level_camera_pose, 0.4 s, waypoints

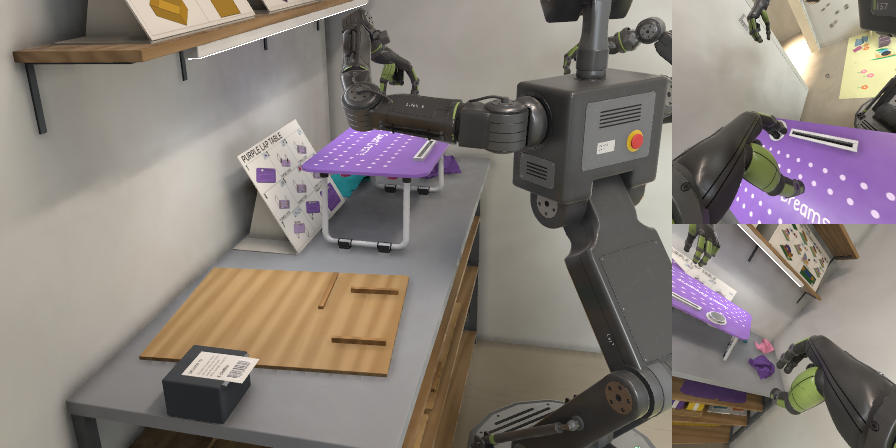R 665 359 1997, -39 88 26, -73 -47 49, 31, tips 15 24 124, 24 69 125, 6 69 125, -10 40 66, -21 39 59. L 148 369 1844, 0 100 -1, -90 0 -44, 77, tips 15 -1 125, 24 -92 126, 6 -93 125, -10 -40 66, -21 -39 60. Base. Camera 742, -2 36 93, 100 5 0
R666590749461588526427453549031t500500500i500500500m500500500r500500500l500500500 L537592711500600499410500456077t500500500i500500500m500500500r500500500l500500500 B500500500

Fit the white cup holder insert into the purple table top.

done
